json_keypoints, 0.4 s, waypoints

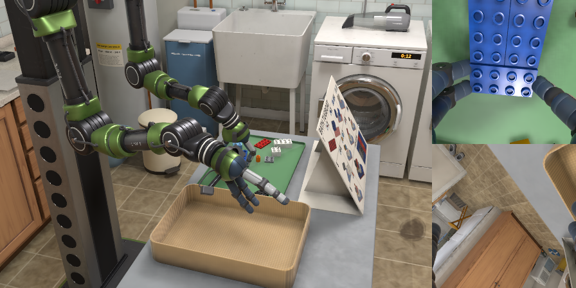R 675 -382 1059, 72 1 -69, -59 53 -60, 126, tips 0 -75 146, 12 74 147, -12 74 147. L 456 99 836, -1 0 -100, 98 19 -1, 57, tips 0 36 144, 12 -38 146, -12 -38 146. Base. Camera 871 -1201 1676, -30 82 -49, 94 33 -3
{"right": {"points": [588.5, -383.4, 1141.9, 718.2, -420.6, 1102.8, 631.8, -342.6, 1014.6], "thumb": [0.0, -74.9, 145.6], "index": [11.5, 73.7, 146.7], "middle": [-11.5, 73.7, 146.7]}, "left": {"points": [456.7, 99.2, 955.5, 493.9, 106.2, 835.3, 418.2, 91.4, 835.8], "thumb": [0.0, 35.9, 144.5], "index": [11.5, -38.3, 146.0], "middle": [-11.5, -38.3, 146.2]}, "base": [0.0, 0.0, 0.000]}

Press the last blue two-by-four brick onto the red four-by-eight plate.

{"right": {"points": [589.4, -383.3, 1141.5, 719.1, -420.5, 1102.4, 632.6, -342.6, 1014.1], "thumb": [0.0, -74.8, 145.6], "index": [11.5, 73.6, 146.8], "middle": [-11.5, 73.6, 146.8]}, "left": {"points": [455.9, 99.9, 942.2, 485.2, 105.6, 821.9, 424.2, 93.7, 822.5], "thumb": [0.0, 8.9, 136.9], "index": [11.5, -14.8, 141.2], "middle": [-11.5, -14.7, 141.3]}, "base": [0.2, 0.1, 0.000]}
